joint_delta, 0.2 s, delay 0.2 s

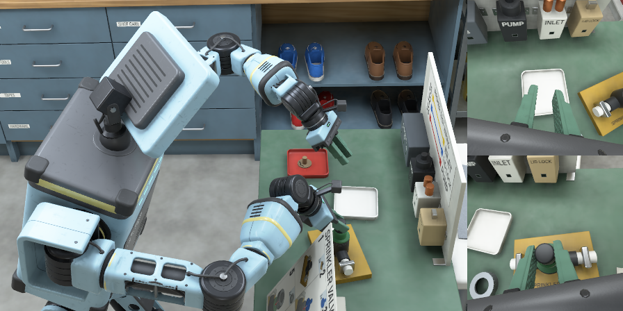R joints 100 3 -82 83 -132 69 53, 578 124 125, 56 33 -76, 50 -87 -1, 25. L joints 112 70 -92 113 68 -58 -141, 560 344 156, 63 -11 -77, -18 -98 -1, 22. Torso joints 465. Base. Camera 699 -1218 1501, -21 73 -65, 97 23 -5

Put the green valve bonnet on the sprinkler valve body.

R497505496507489501509476 L500499500499500500500500 B500500500
